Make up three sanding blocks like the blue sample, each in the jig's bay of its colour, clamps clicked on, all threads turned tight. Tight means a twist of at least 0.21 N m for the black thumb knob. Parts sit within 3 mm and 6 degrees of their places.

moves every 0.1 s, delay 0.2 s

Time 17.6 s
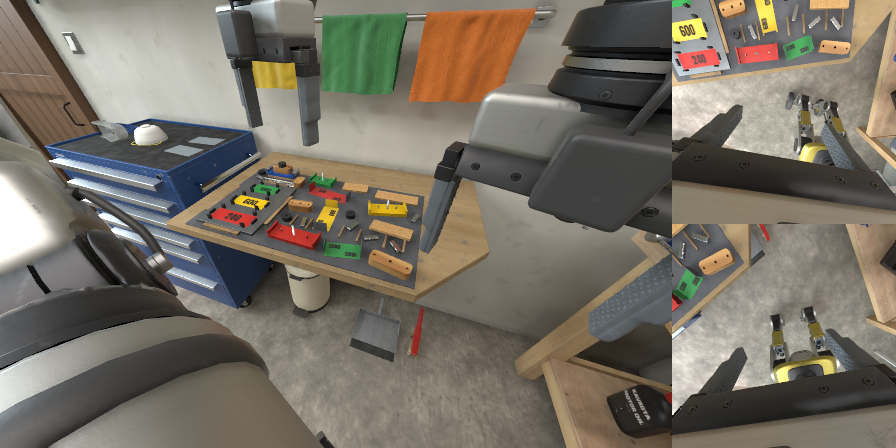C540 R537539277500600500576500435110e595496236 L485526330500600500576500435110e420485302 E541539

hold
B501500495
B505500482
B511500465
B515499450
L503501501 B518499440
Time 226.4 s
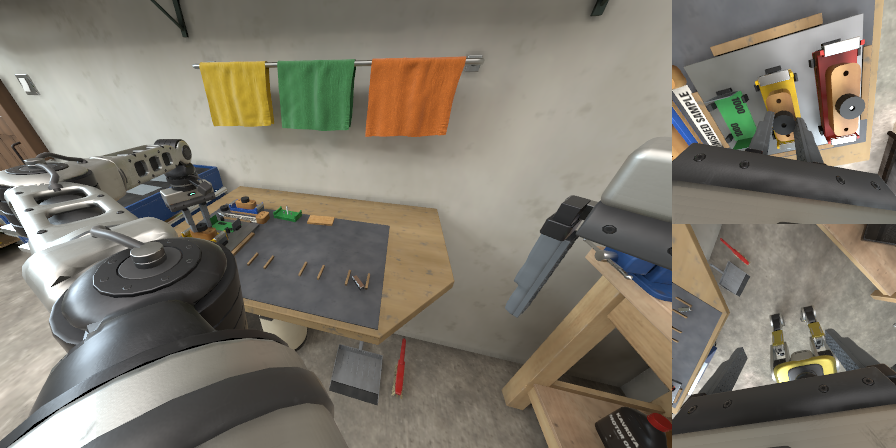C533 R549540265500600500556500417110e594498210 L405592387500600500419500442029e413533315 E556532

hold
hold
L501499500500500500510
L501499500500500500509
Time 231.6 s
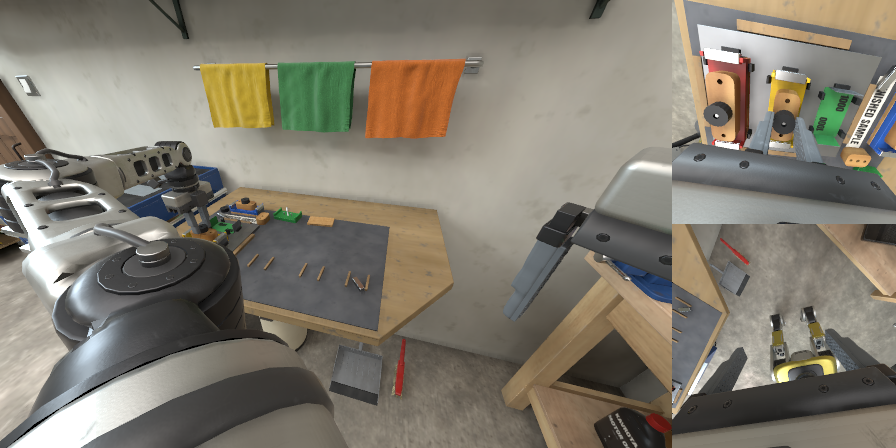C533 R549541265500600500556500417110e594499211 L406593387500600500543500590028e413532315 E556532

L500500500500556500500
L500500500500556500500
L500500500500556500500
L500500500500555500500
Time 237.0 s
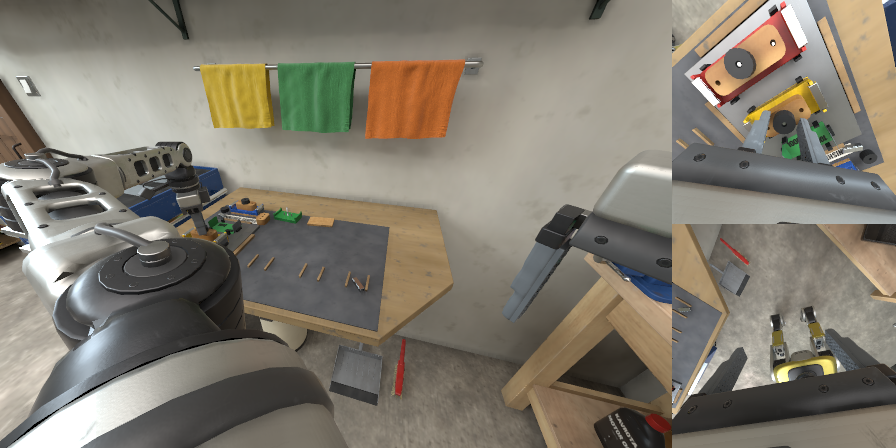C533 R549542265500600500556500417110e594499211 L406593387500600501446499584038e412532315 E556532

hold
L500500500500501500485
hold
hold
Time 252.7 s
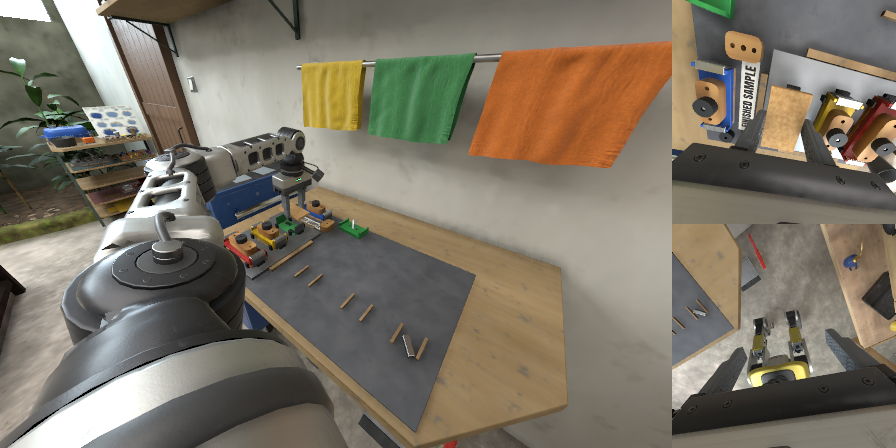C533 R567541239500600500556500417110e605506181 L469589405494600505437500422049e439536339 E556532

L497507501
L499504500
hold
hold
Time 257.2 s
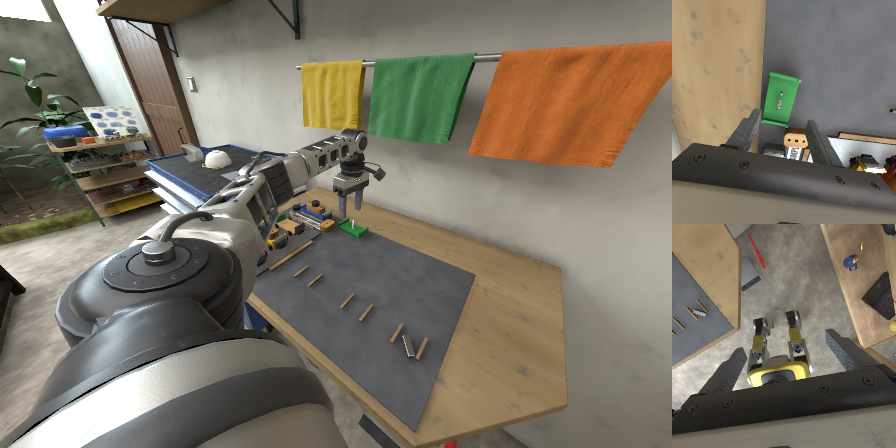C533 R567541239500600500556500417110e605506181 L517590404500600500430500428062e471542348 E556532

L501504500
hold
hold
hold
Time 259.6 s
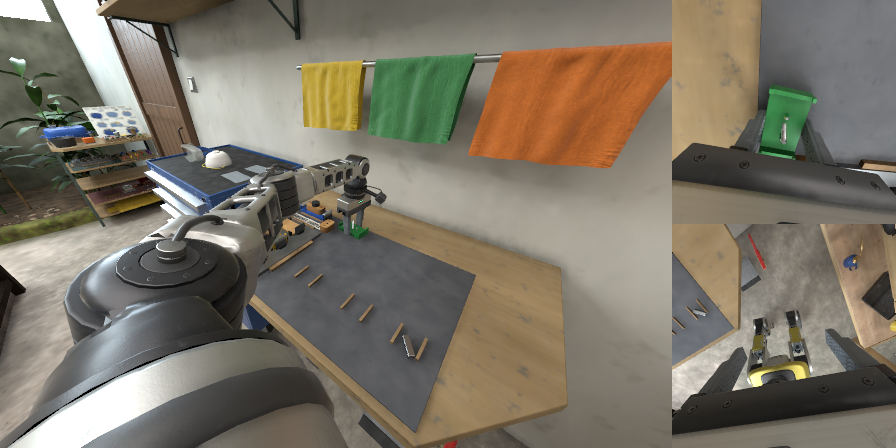C533 R567541239500600500556500417110e605506181 L519607405500600500430500429049e475547348 E556532

L500480500
L494478500500499500500
L484479500499499499500
L470480500498499498500
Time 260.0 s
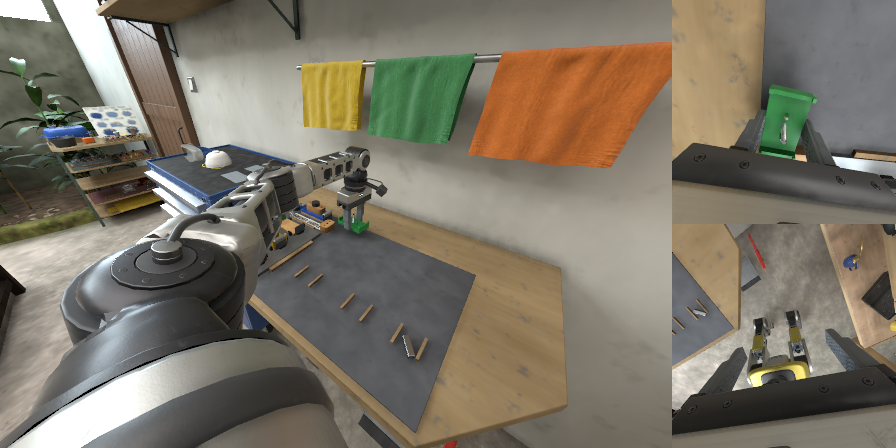C533 R567541239500600500556500417110e605506181 L518600405500600500430500429049e474545348 E556532

L458483501498498498500
L450487501498497499500
L448490500498497498500
L447492500498498498500
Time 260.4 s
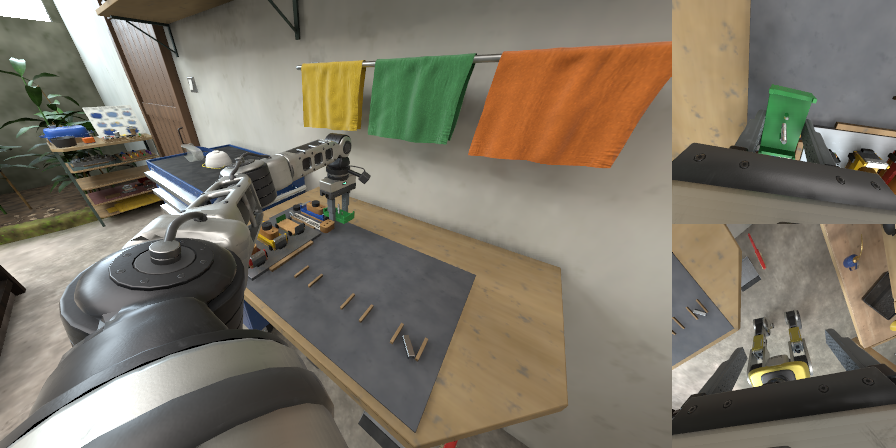C533 R567541239500600500556500417110e605506181 L504592405502600498432500427049e463542347 E556532

L447495501498498498500
L450498501498497498500
L453502501
L463505501499498499500
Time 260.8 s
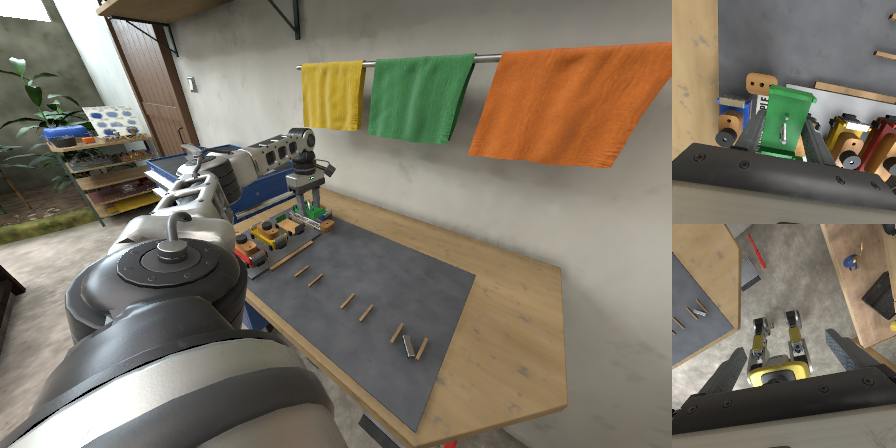C533 R567541239500600500556500417110e605506181 L478589405506600495435500424049e445539342 E556532

L476509501
L488509500
L496506500
L500503500
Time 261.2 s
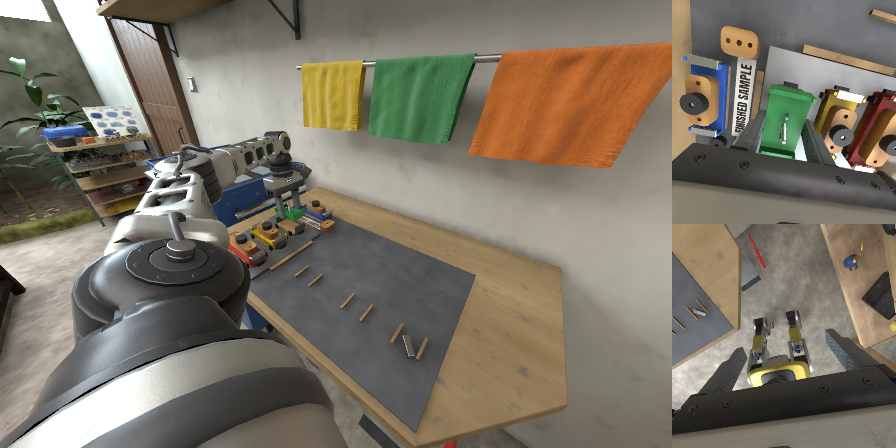C533 R567541239500600500556500417110e605506181 L467592406507600494436500423049e441538340 E556532

L501502500
hold
hold
L500500500
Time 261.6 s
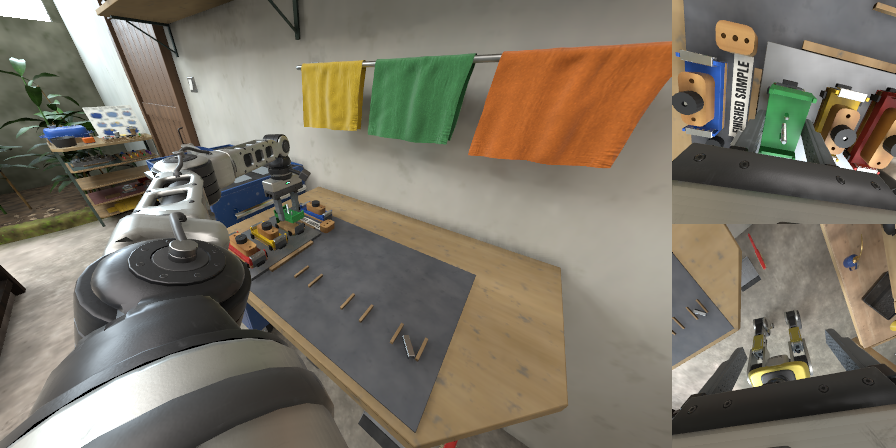C533 R567541239500600500556500417110e605506181 L466593406507600494436500423049e441538340 E556532

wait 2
L500503500
L499506500
L499508500
L499507500
L499505501
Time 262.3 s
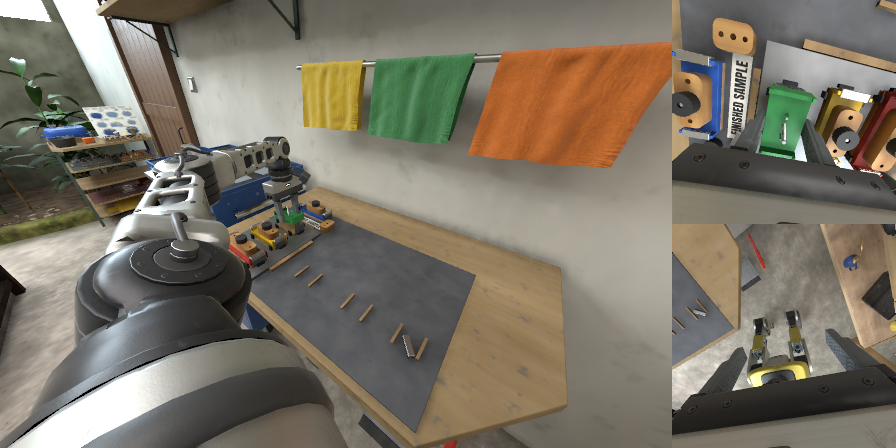C533 R567541239500600500556500417110e605506181 L466596406507600494436500423049e441538340 E556532

L499503502
L499503501501500502500
L499504500502500503500
L500506500503500503500
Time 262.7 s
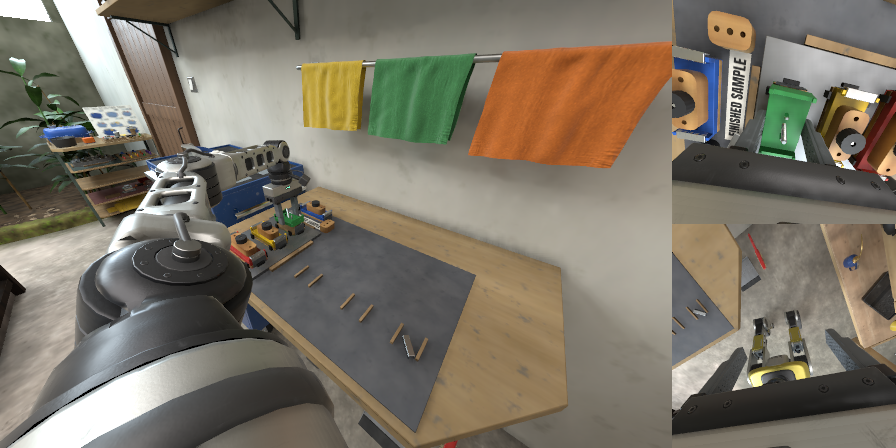C533 R567541239500600500556500417110e605506181 L466598406506600495436500423049e441538340 E556532

L500508499503500504500
L500509499502500504500
L500508500502500502500
hold
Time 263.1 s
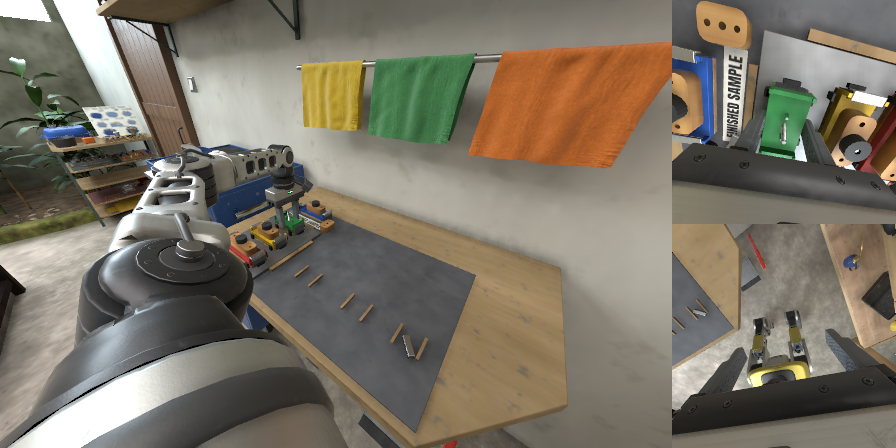C533 R567541239500600500556500417110e605506181 L466601406501600499436499423049e440538340 E556532

hold
L500501500
L500501500500500500510
L500501500500500500509
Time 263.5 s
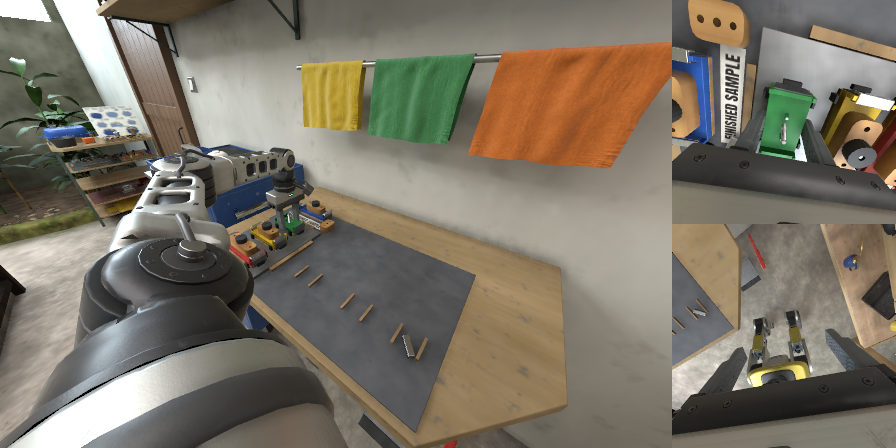C533 R567541239500600500556500417110e605506181 L466602406500600500436500423049e439538339 E556532

L500499500
L500490500
L500480500
L500470500
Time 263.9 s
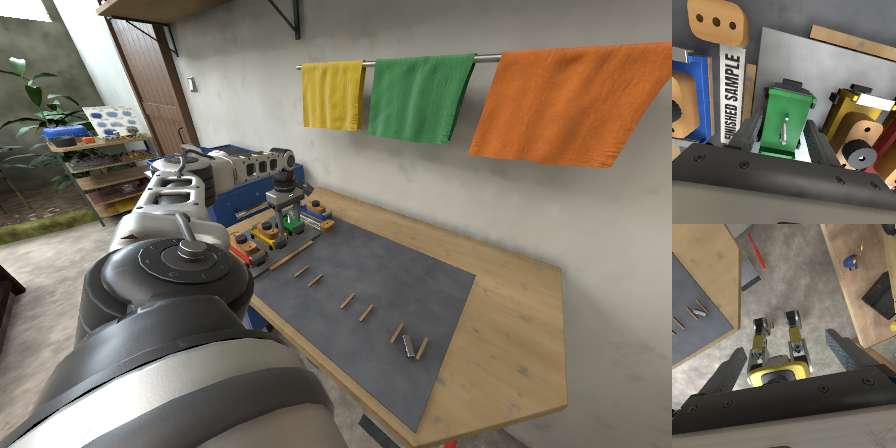C533 R567541239500600500556500417110e605506181 L466601406500600500436500423058e439538339 E556532

L502466498500499500500
L507473491499494500500
L513484482499487500500
L522492470500480500500
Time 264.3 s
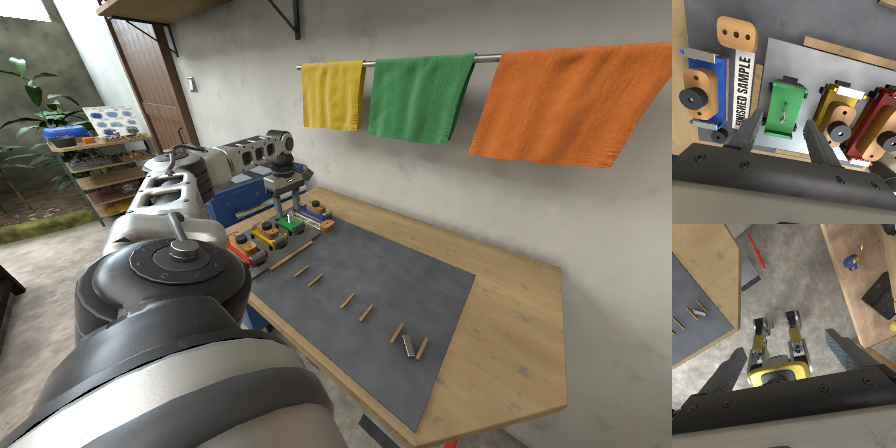C533 R567541239500600500556500417110e605506181 L466589405500600500438500422058e438537339 E556532

L528495460500475501500
L531497456499472500500e485497491
L532499456499471500500e490500493
L532500456499472500500
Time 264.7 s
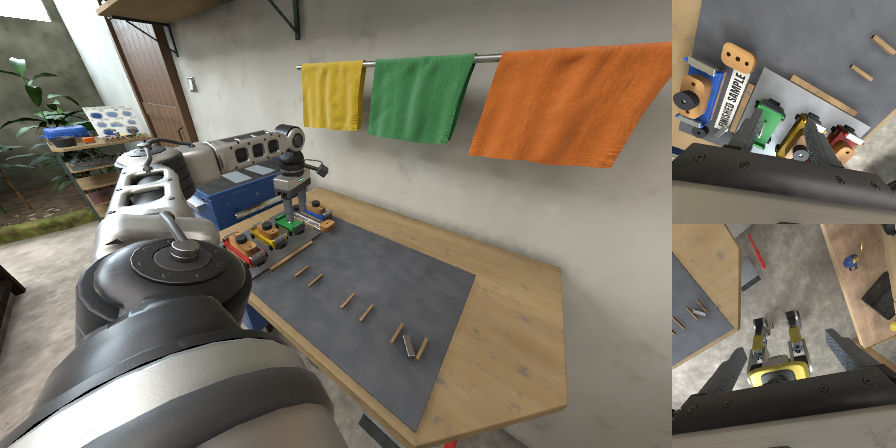C533 R567541239500600500556500417110e605506181 L478585389500600500470500405058e431533334 E556532

L532501456500472500500
L532502456500471499500
L532502456499471499500
L532502457499471499500
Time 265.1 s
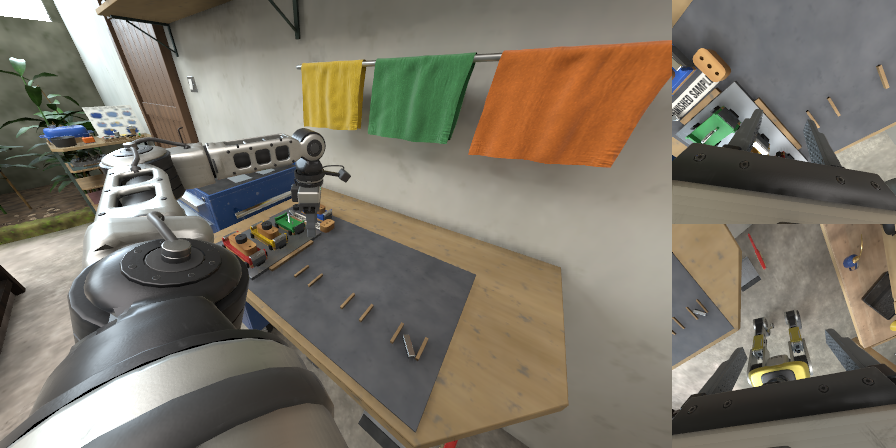C533 R567540239500600500556500417110e605506181 L490585372499600501507501400058e430533333 E556532

L532503457499471500500
L532504456500471500500
L532504456500472500500
L532504457499472500500
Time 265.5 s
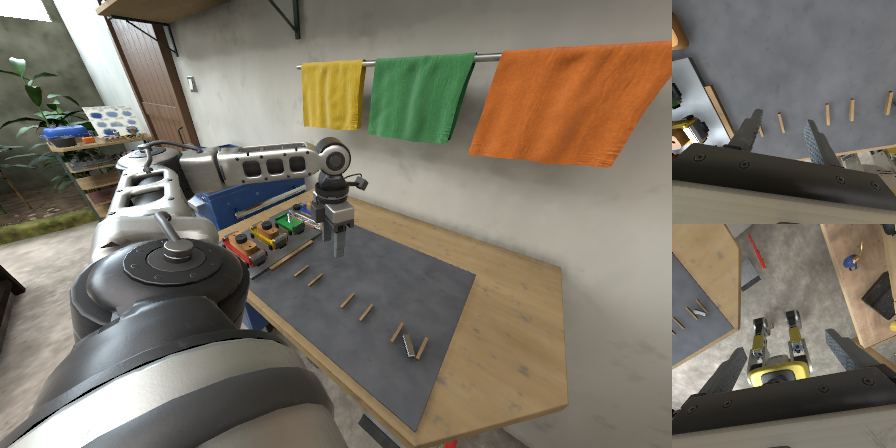C533 R567540239500600500556500417110e605506181 L504586353500600500548500412058e433534335 E556532

L532504457499471499500e531510516
L531505457500471499500e535509515
L531506457500471500500
L531507457500471500500
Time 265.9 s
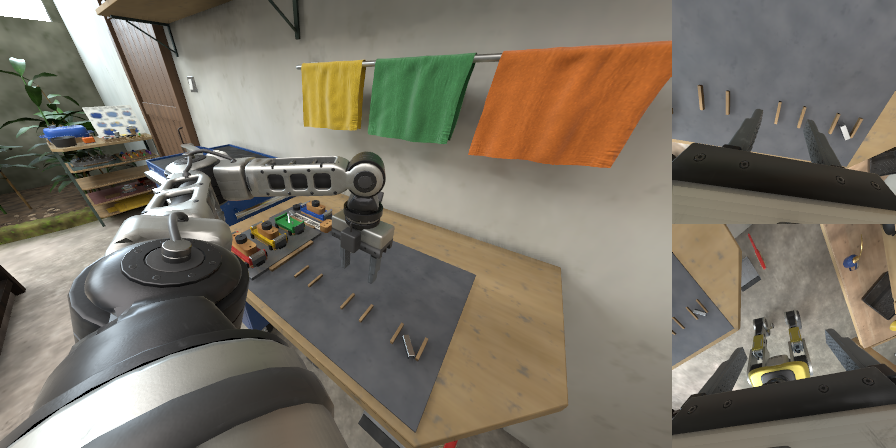C533 R567541239500600500556500417110e605506181 L518588334500600500580500440058e444539342 E556532

L531508458500471500500
L528509461499474500500
L524509466499477499500
L517510476500483499500
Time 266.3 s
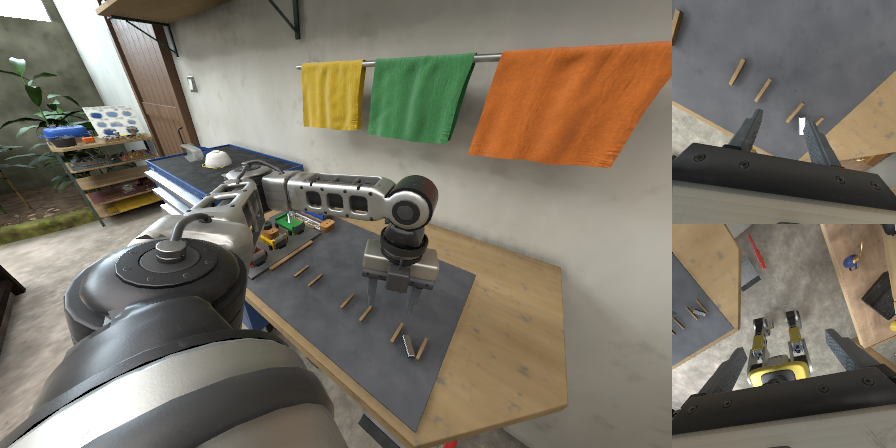C533 R567541239500600500556500417110e605506181 L531591315500600501597500478058e465544347 E556532

L511510485500490500500
L505507493500495500500
L501504498
L500503500
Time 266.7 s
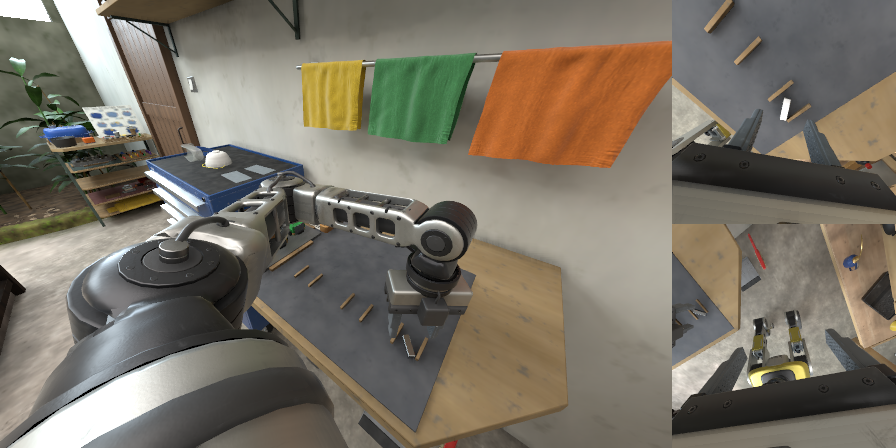C533 R567541239500600500556500417110e605506181 L538595306500600501600500499058e479549347 E556532

hold
hold
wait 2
L500500500500500500466
hold
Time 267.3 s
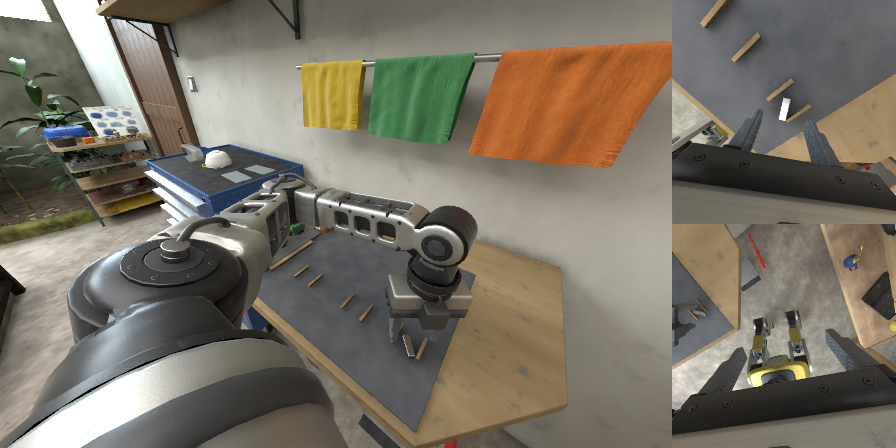C533 R567541239500600500556500417110e605506181 L538596306500600501600500500058e479550347 E556532

hold
hold
L499500500498500497500
L499500501496499493500
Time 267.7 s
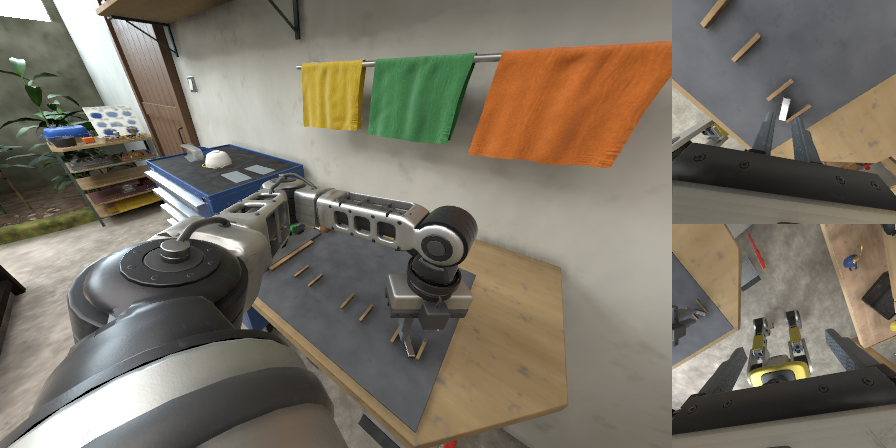C533 R567541239500600500556500417110e605506181 L538596306500600501600500500024e479550347 E556532

L498501502495498490500
L498501502495498489500
L498500502494499489500
L498500502494499489500
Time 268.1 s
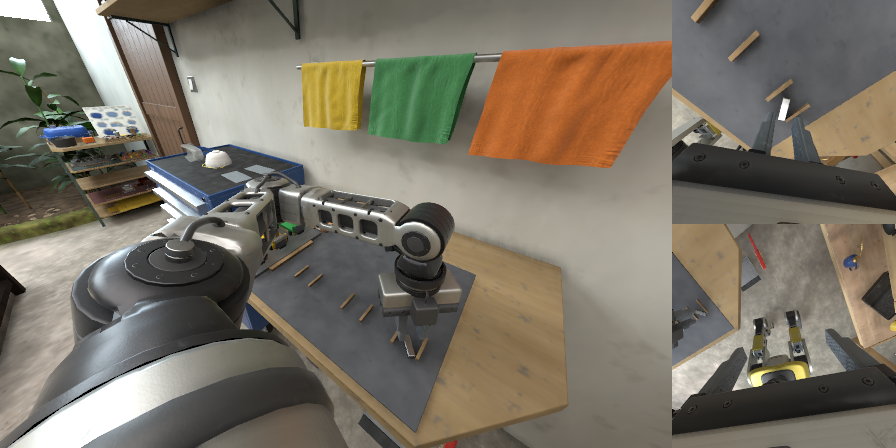C533 R567541239500600500556500417110e605506181 L537597306511599495599489502024e472550347 E556532

L499503501495499491500
L501508499498499496500
L503512498
L504514498
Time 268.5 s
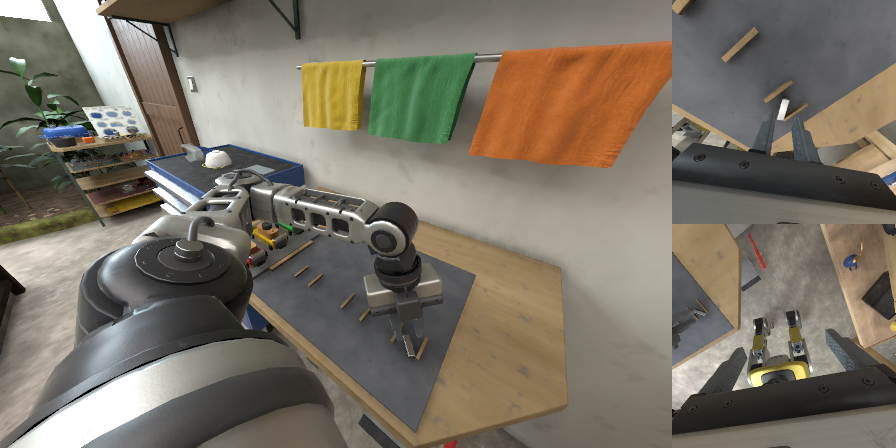C533 R567541239500600500556500417110e605506181 L537597307525596488597475505024e459548346 E556532

L503514499
L503512499
L502508499
L501505499
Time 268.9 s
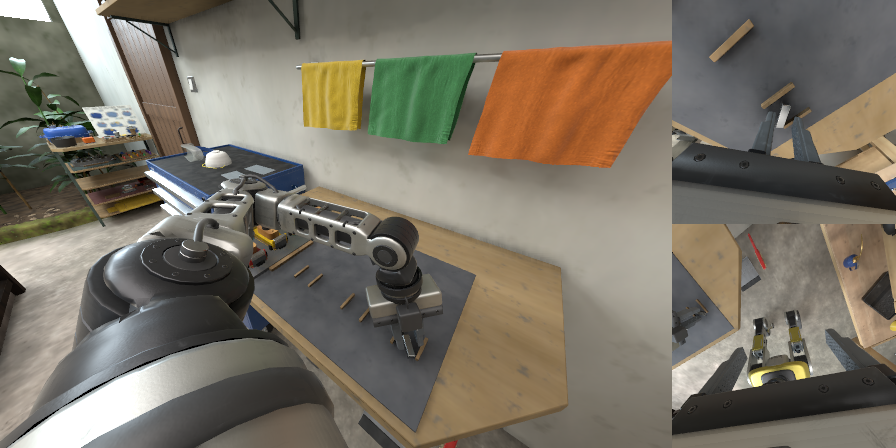C533 R567541239500600500556500417110e605506181 L538604306525596488597475505024e460551345 E556532

Le501497501
L501501500
hold
hold
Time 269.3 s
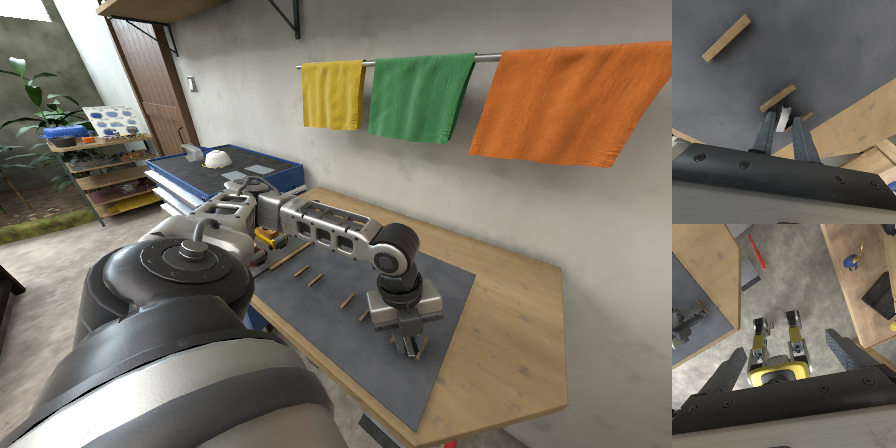C533 R567540239500600500556500417110e605506181 L539605306525596488597476505024e461551346 E556532

hold
L500500500500500500476
hold
hold
hold
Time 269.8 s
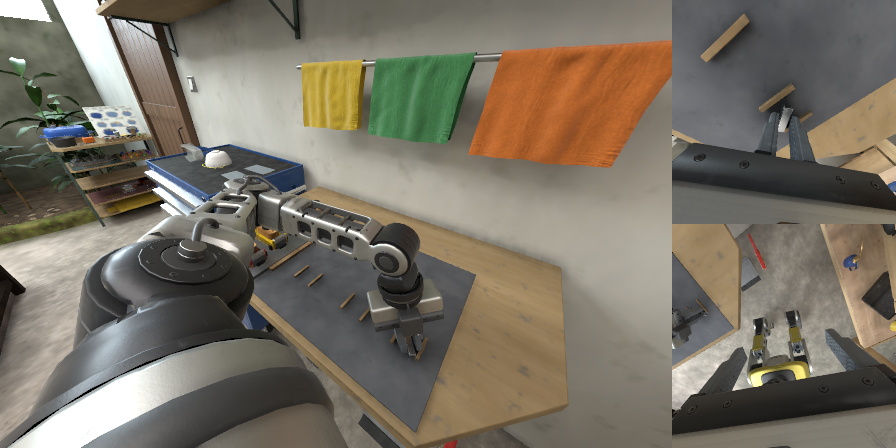C533 R567540239500600500556500417110e605506181 L539605306525596488597476505011e461550346 E556532

L499495500
L497488501
L493484506500501500500
L489483514500503501500
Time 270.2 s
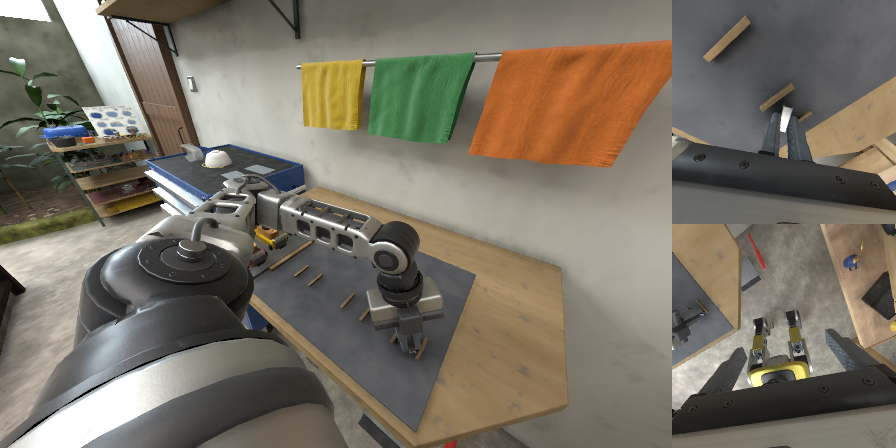C533 R567540239500600500556500417110e605506181 L538604306525596488597475505011e461550346 E556532

L483485525501506502500
L476487535502508503500
L471489541502509503500
L469490543502510503500
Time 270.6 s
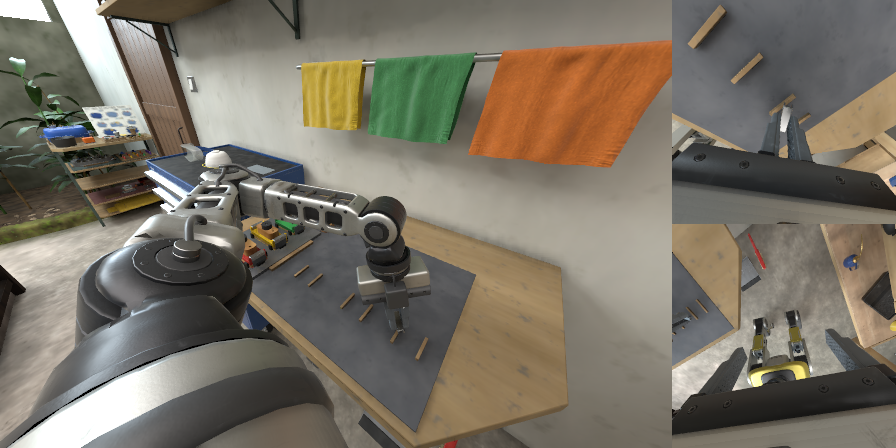C533 R567540239500600500556500417110e605506181 L532597314522597488597477499011e453545345 E556532

L469492544502510504500
L470493544503510504500
L470494544503510503500
L470494544503510503500
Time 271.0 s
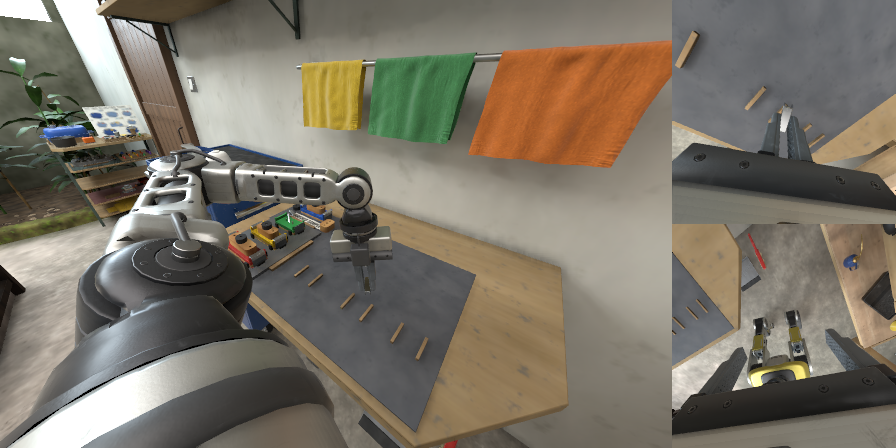C533 R567540239500600500556500417110e605506181 L519593333516598488597482484011e439537339 E556532

L469495544503511503500
L469496544503511503500
L470496545503510503500
L470496545504510503500
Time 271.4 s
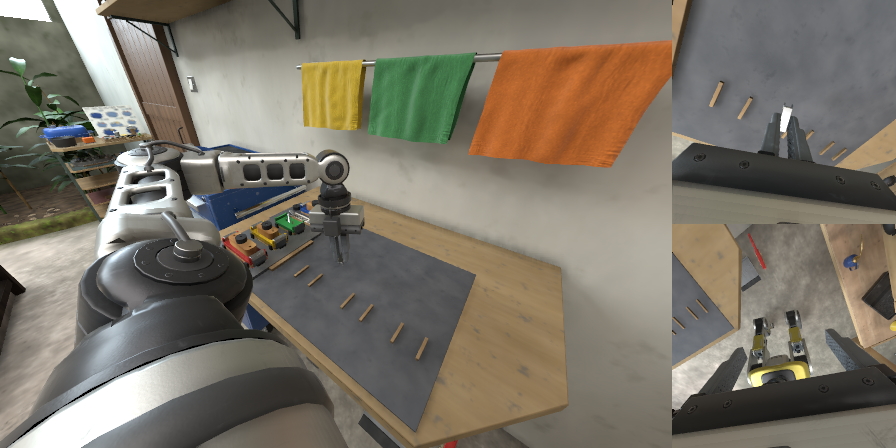C533 R567540239500600500556500417110e605506181 L506590352510599490594487469011e432533335 E556532

L470497544504510503500
L470498544504510502500
L470499545504511502500
L470500545504511502500
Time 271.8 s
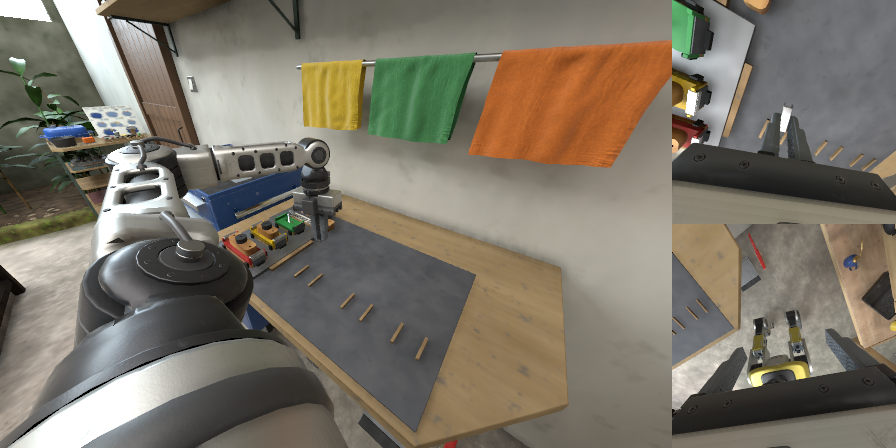C533 R567540239500600500556500417110e605506181 L491589374505600494588493453011e431532334 E556532

L471501543504510502500
L474503539504509502500
L480505531503507502500
L487507521502505501500
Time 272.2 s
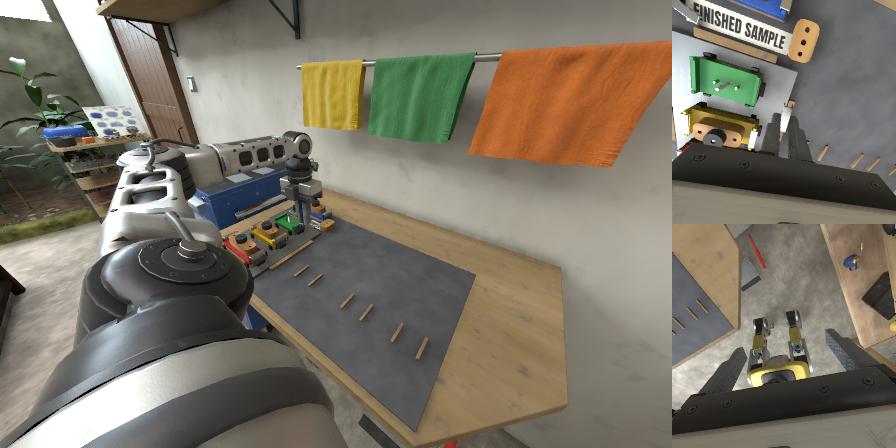C533 R567540239500600500556500417110e605506181 L480589391502600498581497441011e433533335 E556532

L493507512
L498506505501501500500
L500504501
hold
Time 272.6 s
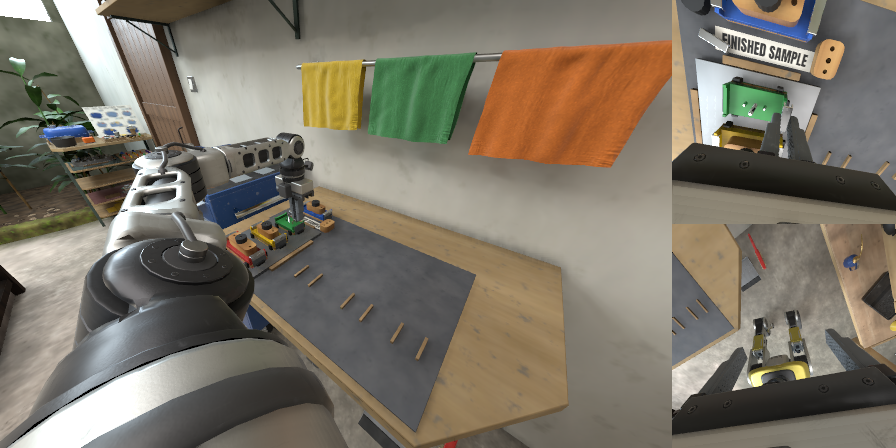C533 R567540239500600500556500417110e605506181 L474591399501600500577499436011e436535338 E556532

L500501500
hold
hold
hold
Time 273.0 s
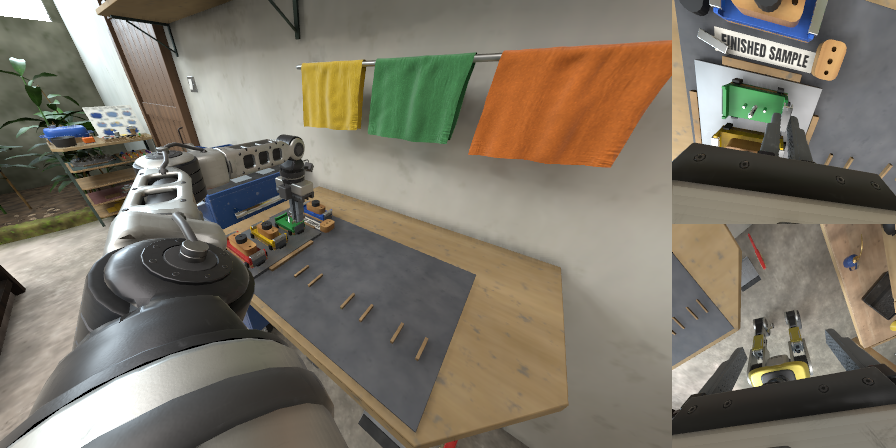C533 R567540239500600500556500417110e605506181 L474592399501600500577500436011e436535338 E556532

L500493500
L502487498
L508488493498500503500
L517495487495500505500
L528507479491500507500
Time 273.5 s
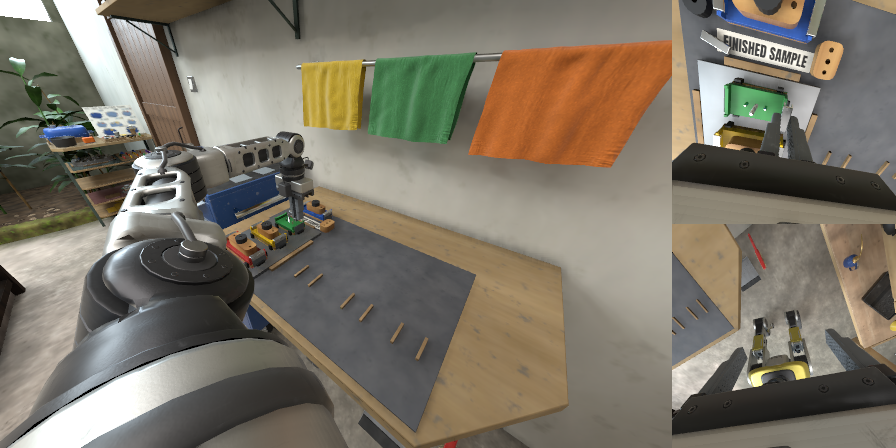C533 R567540239500600500556500417110e605506181 L475589398500600500577500436011e437536338 E556532

L534516472488500509500e526511514
L534521472489500509500
L530521477491500508500
L520521484493500506500
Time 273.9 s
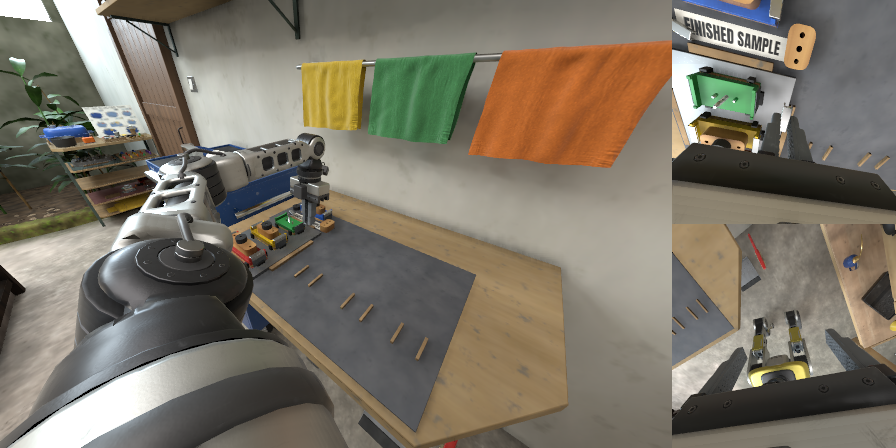C533 R567541239500600500556500417110e605506181 L487593389489598486577500436011e447540343 E556532

L511516491496500503500
R500500500 L504510496
L501505498
L500502499
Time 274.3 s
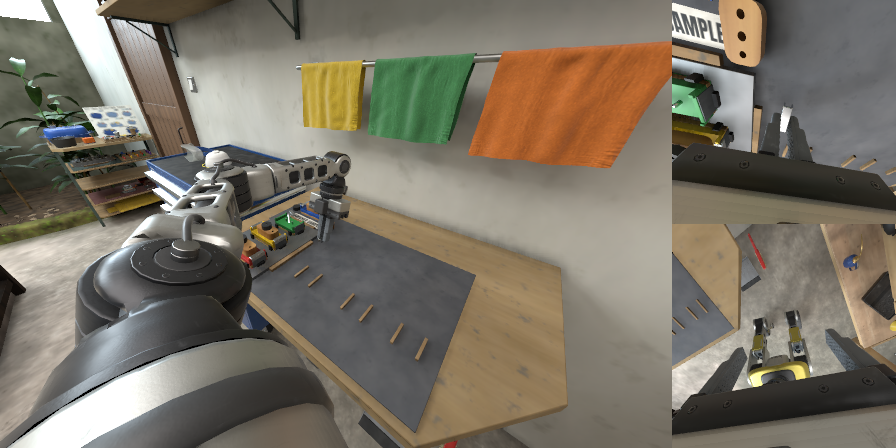C533 R567541239500600500556500417110e605506181 L495601382481596478577500436011e453544345 E556532

L499501500
hold
L500500500
hold
